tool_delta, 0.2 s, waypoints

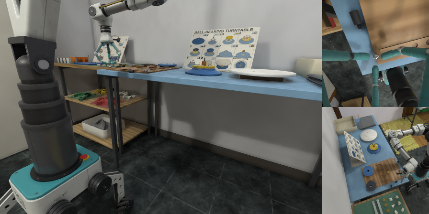R -322 88 998, 5 100 -5, 25 -6 -97, 27, tips 0 -20 168, 17 10 168, -18 10 168. Base. Camera 879, 1 33 94, 100 -2 0

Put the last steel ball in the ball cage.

R500502508507495526500t500500500i500500500m500500500
